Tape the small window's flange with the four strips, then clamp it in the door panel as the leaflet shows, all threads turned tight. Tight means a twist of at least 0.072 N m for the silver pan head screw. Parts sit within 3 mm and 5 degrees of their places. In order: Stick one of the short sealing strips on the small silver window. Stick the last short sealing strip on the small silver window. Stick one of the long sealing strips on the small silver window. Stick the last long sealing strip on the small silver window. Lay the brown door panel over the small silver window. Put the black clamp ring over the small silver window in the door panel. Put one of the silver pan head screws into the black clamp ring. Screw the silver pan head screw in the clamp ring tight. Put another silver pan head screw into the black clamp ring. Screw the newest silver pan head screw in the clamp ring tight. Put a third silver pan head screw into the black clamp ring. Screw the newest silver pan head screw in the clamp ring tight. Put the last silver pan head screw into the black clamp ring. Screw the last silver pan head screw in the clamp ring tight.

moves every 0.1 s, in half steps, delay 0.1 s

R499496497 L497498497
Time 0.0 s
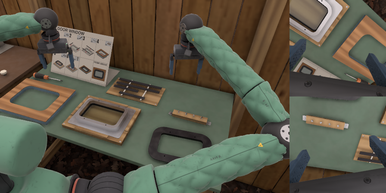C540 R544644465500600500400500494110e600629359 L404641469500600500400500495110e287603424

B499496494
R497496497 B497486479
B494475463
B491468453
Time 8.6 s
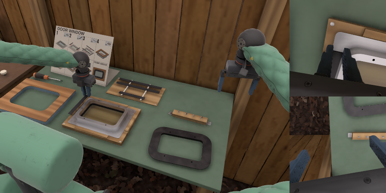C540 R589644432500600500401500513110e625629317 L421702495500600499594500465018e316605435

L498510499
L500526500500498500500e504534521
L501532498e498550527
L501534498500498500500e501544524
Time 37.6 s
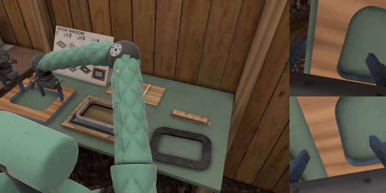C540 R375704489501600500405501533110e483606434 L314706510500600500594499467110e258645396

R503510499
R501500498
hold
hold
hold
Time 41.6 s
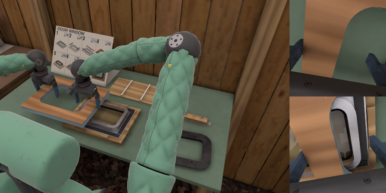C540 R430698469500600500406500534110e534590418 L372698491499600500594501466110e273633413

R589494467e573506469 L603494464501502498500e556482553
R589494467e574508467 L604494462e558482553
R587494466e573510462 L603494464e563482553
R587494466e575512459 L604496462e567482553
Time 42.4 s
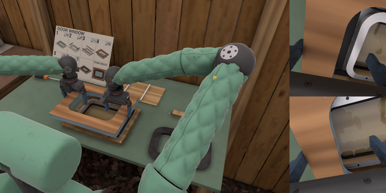C540 R469698455501600500406501535110e568590397 L411697477499600500594501465110e296623431

R511506494e509514506 L526508489
R499504497e500512511 L514506493
Re496508511
hold
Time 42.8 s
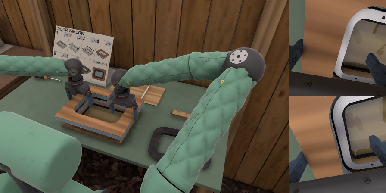C540 R474700453501600500406501535110e573591394 L417699475499600500593501464110e300623434

hold
R494504500 L509504495
R493516501501498503500 L507514494
R493522501 L507522494
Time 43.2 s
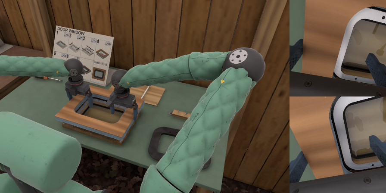C540 R474700453501600500406501535110e573592394 L417700475499600500593501464110e300623434

R494522500 L509522495
R492518499 L509518495
R492514499e501530524 L509514495
R494510500e507538525 L509508495501498498500
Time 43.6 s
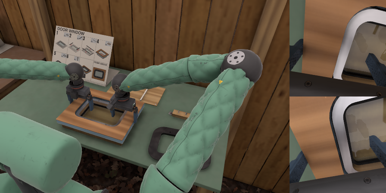C540 R474706453501600500406501535110e572594397 L417706475499600500593501464110e300626435

R494506500e508538523 L509506493
R494500500e504526517
R494498500 L509496495
hold
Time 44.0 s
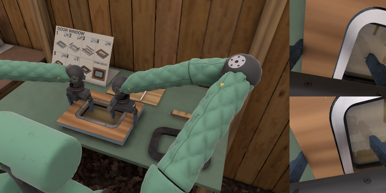C540 R474708453501600500406501535110e575599399 L417708475499600500594501465110e300627436

hold
R499496497 L503494499
R506494496 L496492500
R509486495 L493484501
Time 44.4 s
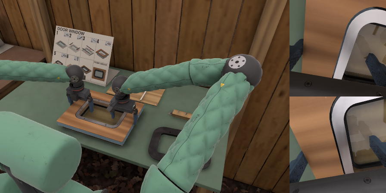C540 R474708453501600500406500534110e575599399 L417708475500600500594500465110e300627436

R509472493 L494472500
R507452494 L496452499
R506436496e505484483 L503438497500502500476e508478497
R520430493e514482471 L532452485500512500500e530476512
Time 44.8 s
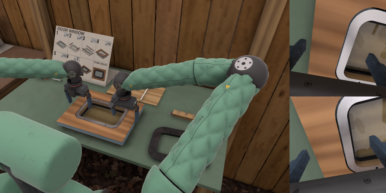C540 R476701452500600500406500535110e578598395 L415701476500600500594500465110e298625434

R541430488e532492459 L564470470500522500500
R571456483e551510447 L587486459499528502500
R593482477500502500500e565526440 L600494456500532500500
R602494472e575544437 L600498454500532500500
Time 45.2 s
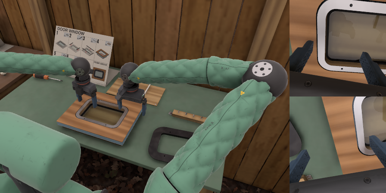C540 R487689450500600501406500535110e586595384 L430695469500600500586500449086e307619438

R602496472e585572439 L598496453500532500500
R604498472498502499500e582578436 L598498453500534500500
R602500472e568562432 L598498455500534500500
R597498474e563568435 L594498454501532498500
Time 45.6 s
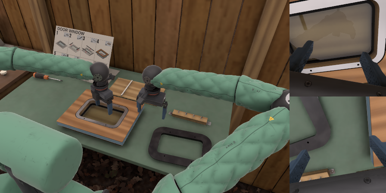C540 R510689444499600500407499536110e604608367 L452695459499600500571501429086e326617446

R597496474e564582431 L595496452501532498500
R598498475e552572430 L593498455498532499500
R601496474501502498500e543560425 L598498455498532499500
R597496474e535554428 L595498456501532498500
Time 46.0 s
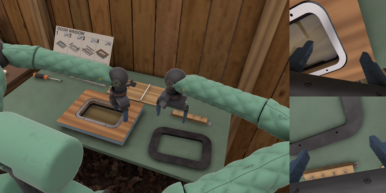C540 R533689439499600500407499536110e618624349 L474695449499600500551500414086e348616452

R599496473e531558428 L596496454501532498500
R599496473e526558431 L596496454501534498500
R599498473500502500500e520556433 L596498454501534498500
R598498475 L596498454501532498500
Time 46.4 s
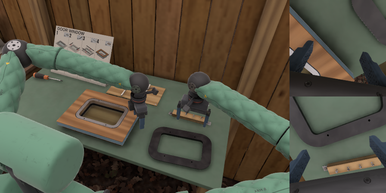C540 R555689433499600500407499537110e626637331 L496695440500600500528500404086e370616455

R598496475 L596498454500532500500
R599496473 L596498454500532500500
R598496475499502497500 L593496455501532498500
R597496474 L593498455501532498500
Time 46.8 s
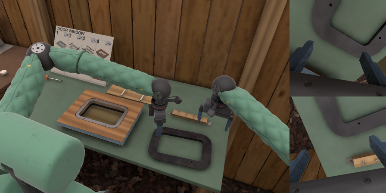C540 R577689427499600500407499538110e629652315 L517695430499600500504500400086e393619455

R598496475 L594504454499532497500e608524483
R598496475 L583524460498528499500
R597496474 L567542467500524500500
R591496476501502498500 L540552480501516498500
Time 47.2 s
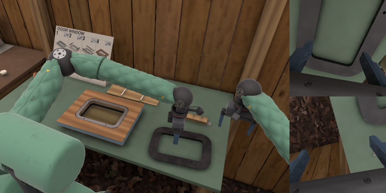C540 R600689422499600500408499538110e630663305 L537699421499600500481499402086e414623452

R587496477 L520552488
R572494481 L504540495501502498500
R555494486 L499524497
R539496490 L498510499
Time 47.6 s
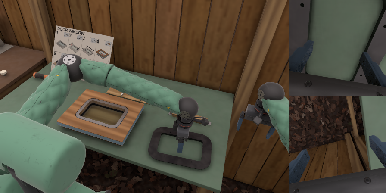C540 R618689418500600500408500539110e629670298 L541710419500600500475500403086e421630451

R523498492
R509496495
hold
hold
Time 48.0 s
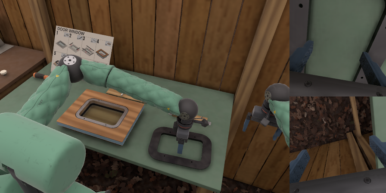C540 R623689416500600500408500539110e629671296 L542711419500600500475500403086e421631452

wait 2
L497498497
R494496498 L494498498
R492496499 L492498499
hold
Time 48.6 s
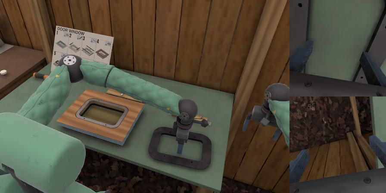C540 R622689416500600500408500539110e629671296 L541711419500600500475500403086e421631452

hold
hold
L499496497
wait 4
Re501484503 Le512508498
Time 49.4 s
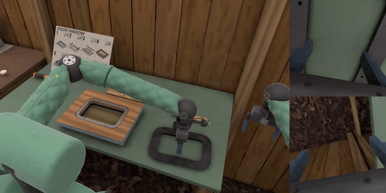C540 R622689417500600500408500539110e629671296 L541711419500600500475500403086e421631452

hold
hold
hold
R498494499
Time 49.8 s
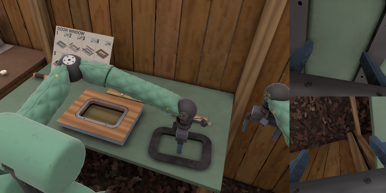C540 R622689416500600500408500539110e629669296 L541711419500600500475500403086e421630452

Re500486504 Le512510498
hold
hold
hold
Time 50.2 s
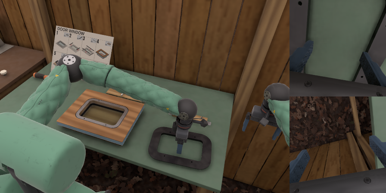C540 R622689417500600500408500539110e629668295 L541711419500600500475500403086e421630452

Re500490504 Le512510498
hold
hold
hold
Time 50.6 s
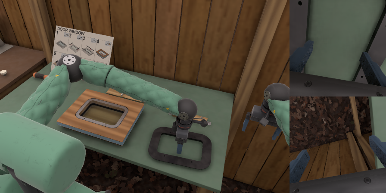C540 R622689417500600500408500539110e629667295 L541711419500600500475500403086e421630452

Re500490504 Le512510498
hold
hold
hold
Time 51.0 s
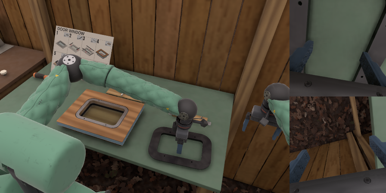C540 R622689417500600500408500539110e629666295 L541711419500600500475500403086e421630452

Re500490504 Le512510498
hold
hold
hold
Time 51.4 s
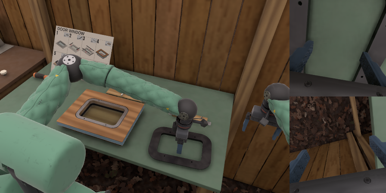C540 R622689417500600500408500539110e629664294 L541711419500600500475500403086e421630452

Re498494506
hold
hold
Re500492506 Le510510497
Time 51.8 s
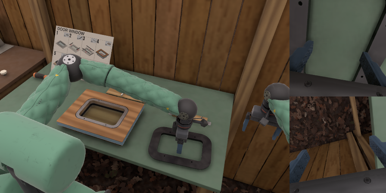C540 R622689417500600500408500539110e629663294 L541711419500600500475500403086e421630452

hold
hold
Re497490507
hold
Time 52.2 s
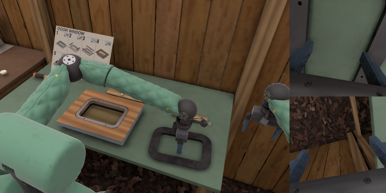C540 R622689417500600500408500539110e629662294 L541711419500600500475500403086e421630452

hold
Re500496506
hold
Re500492506
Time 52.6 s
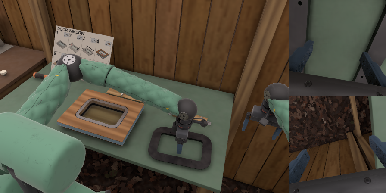C540 R622689417500600500408500539110e628660293 L541711419500600500475500403086e421630452

Le511518500
Re499494508
hold
Re499486504
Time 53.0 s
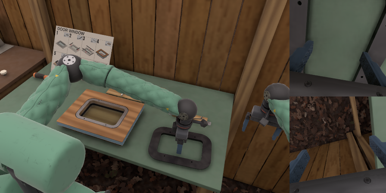C540 R622689417500600500408500539110e628658293 L541711419500600500475500403086e421630452

hold
Re500488506
hold
Re500488506
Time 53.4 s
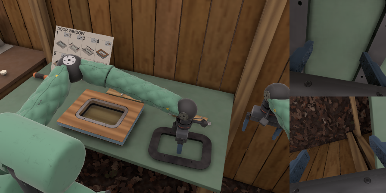C540 R622689417500600500408500539110e628654292 L541711419500600500475500403086e421630452

hold
Re500488506
Re499482508
Re499482504
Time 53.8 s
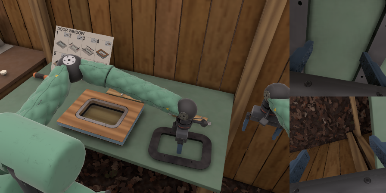C540 R622689417500600500408500539110e627650291 L541711419500600500475500403086e421630452

Re499484504
R499496497
hold
hold
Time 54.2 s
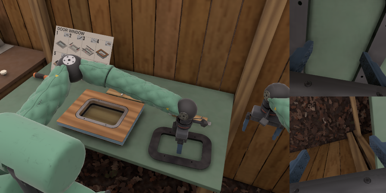C540 R622689417500600500408500539110e626644290 L541711419500600500475500403086e421630452

L498510499
L499522497
L499522497
L498516499500500500517
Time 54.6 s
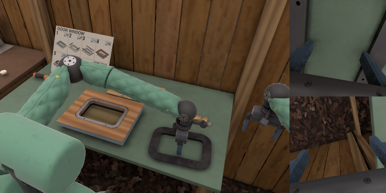C540 R622689417500600500408500539110e626644290 L541713419500600500475500403086e421632452

hold
L498500499
hold
hold
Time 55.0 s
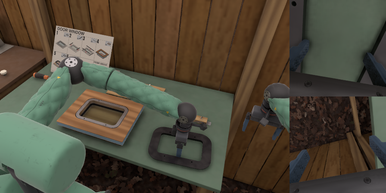C540 R622689417500600500408500539110e626644290 L541716419500600500475500403099e422633452

hold
L499478497
L496454499
L491424501
L481406505
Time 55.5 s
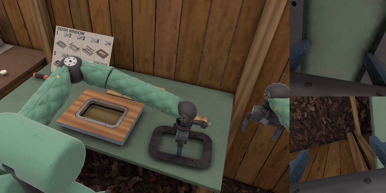C540 R622689417500600500408500539110e626644290 L541712419500600500475500403099e421631452

L451418521500502500500
L421446535
L403474543500502500500
L398490545500504500500e408500521
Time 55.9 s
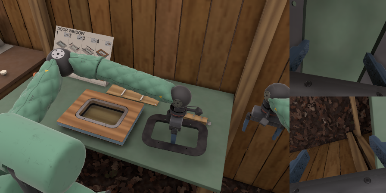C540 R622689417500600500408500539110e626644290 L531696423500600500474500403099e409624454

L398498545500504500500e406504519
L398496545e405508516
L395496546500502500500e402512513
L396498545500504500500e402514508
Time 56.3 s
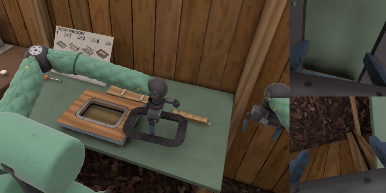C540 R622689417500600500408500539110e626644290 L509695434500600500472500404099e386623458

L396498545e404514503
L398496545499502502500e406514499
L398496545499502502500e405516496
L398496545500504500500e407514491
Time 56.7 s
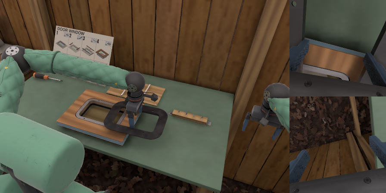C540 R622689417500600500408500539110e626644290 L487695444500600500470500405099e362625458

L399496543e408516487
L396496545500502500500
L400496544499502502500
L408498543501502503500
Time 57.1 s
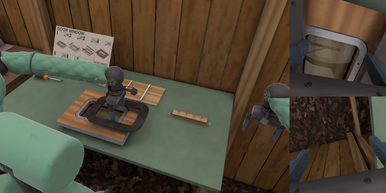C540 R622689417500600500408500539110e626643290 L465695454501600500467500405099e338628454

L424496534502502501500e439512480
L438496527500502500500e451510483
L462502515
L480506507
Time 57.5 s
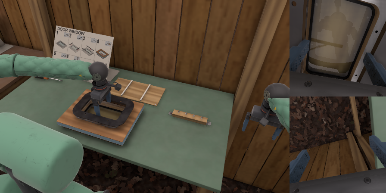C540 R622689417500600500408500539110e626644290 L448696462500600500466500406099e322631449

L490504503
hold
hold
hold
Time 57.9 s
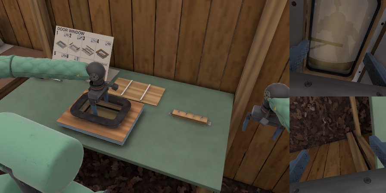C540 R622689417500600500408500539110e626644290 L445697464500600500466500406099e320632449

L498510499
L500522500500502500500
L500524500
L498516499
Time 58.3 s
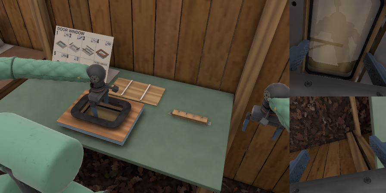C540 R622689417500600500408500539110e626644290 L445701464500600500465500406099e320633449

L499512497
L499510497
L499510497
L498508499
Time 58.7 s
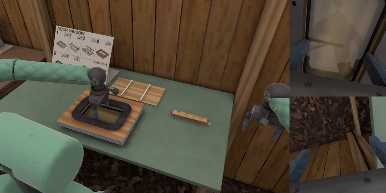C540 R622689417500600500408500539110e626644290 L445704464500600500465500406099e320635450

L498504499
hold
hold
hold
Re508532518
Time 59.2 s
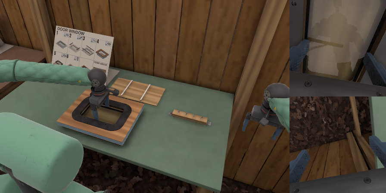C540 R622689417500600500408500539110e626644290 L445705464500600500465500406099e320636450

Re510548517
Re510548519
Re509544516
hold
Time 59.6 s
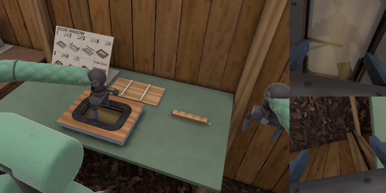C540 R622689417500600500408500539110e627648291 L445705464500600500465500406099e320636450

Re507534516
hold
Re506532517
hold
